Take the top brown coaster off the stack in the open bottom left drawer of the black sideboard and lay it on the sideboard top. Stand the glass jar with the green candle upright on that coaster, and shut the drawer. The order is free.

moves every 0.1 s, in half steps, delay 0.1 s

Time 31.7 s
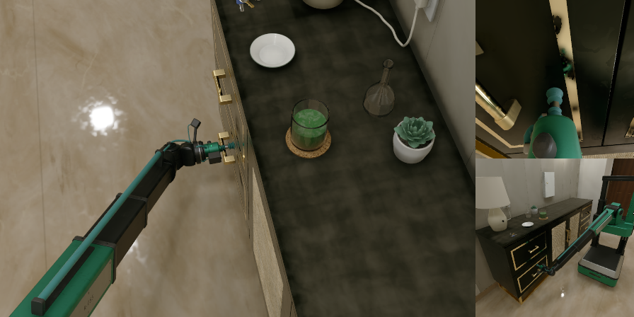C557 R489906523598500521500400500040e437892492

R454500492
R425500486
R406500483
R408500484
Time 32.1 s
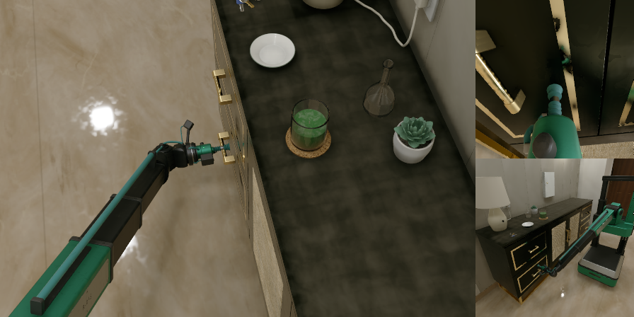C557 R478906520598500521500400500040e425892489

R426500487
R450500490
R476500494
hold
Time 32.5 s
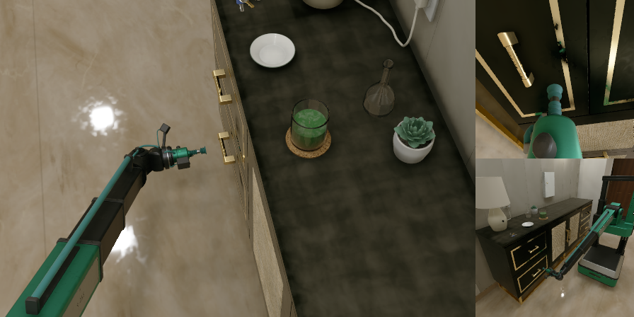C557 R465906518598500521500400500040e416892487

hold
R504500499
hold
hold
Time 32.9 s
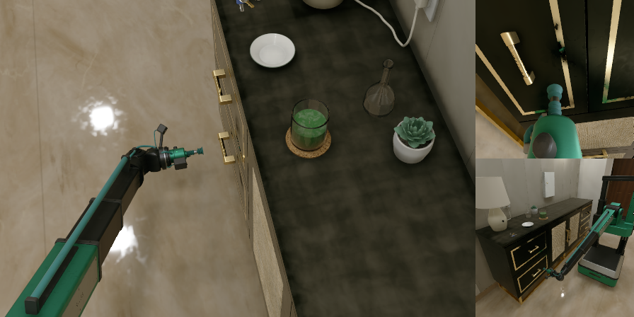C557 R464906518598500521500400500040e415891487

hold
hold
hold
R500500500
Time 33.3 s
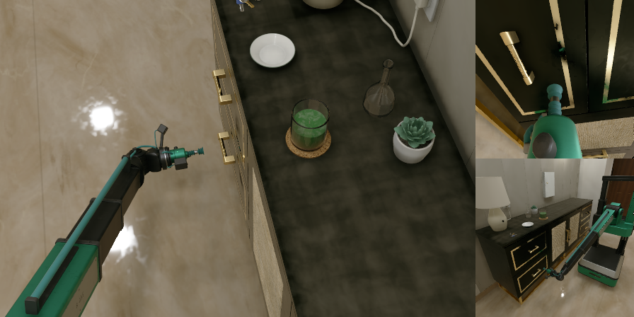C557 R464906518598500521500400500040e415891487

hold
hold
hold
hold
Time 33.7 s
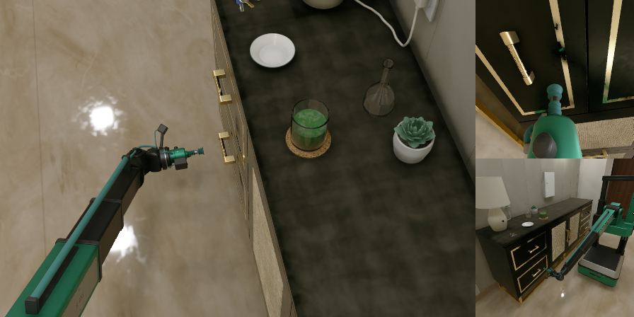C557 R464906518598500521500400500040e415892487

done
